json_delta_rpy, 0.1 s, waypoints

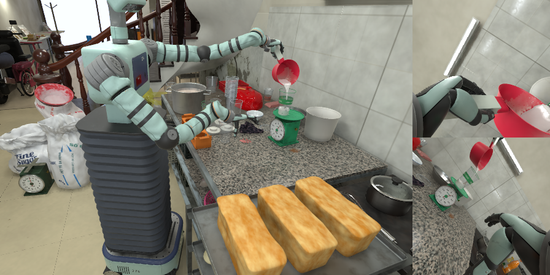R 563 34 226, 45 5 -89, 82 37 44, 81, tips 13 -23 96, 18 101 97, 3 101 98. L 740 414 530, 41 40 -82, -75 -37 -55, 27, tips 13 -19 105, 17 -57 106, 3 -58 105. Base. Camera 431 -1016 731, -5 88 -47, 100 7 3

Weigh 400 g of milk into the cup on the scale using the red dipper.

{"right": {"position": {"x": -0.1, "y": 0.2, "z": 0.2}, "thumb": {"thumb_x": 0.7, "thumb_y": -0.3, "thumb_z": 0.6}, "index": {"index_x": 0.0, "index_y": 0.4, "index_z": -0.5}}, "left": {"position": {"x": 6.1, "y": -20.2, "z": 5.4}, "rotation": {"roll": 6.5, "pitch": 2.0, "yaw": 0.2}, "grip": 0.15, "thumb": {"thumb_x": 2.0, "thumb_y": -19.1, "thumb_z": -5.1}, "index": {"index_x": -0.7, "index_y": 14.1, "index_z": -4.0}, "middle": {"middle_x": 0.5, "middle_y": 4.8, "middle_z": -1.7}}, "base": {"forward": -0.1, "left": 0.7, "turn_left": 0.0}}
